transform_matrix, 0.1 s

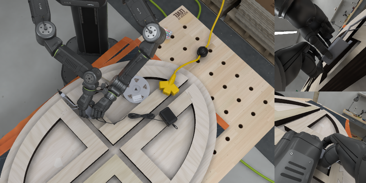R 666 101 77, 22 25 -94, 77 -64 1, 34, tips 10 15 104, 19 62 105, 5 62 105, -9 36 47, -18 35 42. L 695 130 76, 68 -20 -70, -52 53 -66, 0, tips 10 -30 91, 16 -45 92, 6 -37 53, -9 -36 47, -18 -35 43. Camera 1195 257 1643, -39 4 -92, -5 100 6
right matrix: 0.604 0.767 0.219 0.666 0.724 -0.642 0.252 0.101 0.334 0.006 -0.943 0.077; gripper: 0.034; thumb: 0.010 0.015 0.104; index: 0.019 0.062 0.105; middle: 0.005 0.062 0.105; ring: -0.009 0.036 0.047; little: -0.018 0.035 0.042
left matrix: -0.511 -0.525 0.681 0.695 -0.820 0.535 -0.203 0.130 -0.258 -0.662 -0.704 0.076; gripper: 0.000; thumb: 0.010 -0.030 0.091; index: 0.016 -0.045 0.092; middle: 0.006 -0.037 0.053; ring: -0.009 -0.036 0.047; little: -0.018 -0.035 0.043

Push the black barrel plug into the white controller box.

right matrix: 0.600 0.769 0.219 0.666 0.726 -0.639 0.256 0.103 0.337 0.006 -0.942 0.078; gripper: 0.019; thumb: 0.017 0.048 0.093; index: 0.018 0.045 0.101; middle: 0.005 0.046 0.100
left matrix: -0.513 -0.524 0.680 0.696 -0.819 0.536 -0.205 0.132 -0.257 -0.662 -0.704 0.076; thumb: 0.016 -0.041 0.084; index: 0.018 -0.034 0.085; middle: 0.006 -0.038 0.053
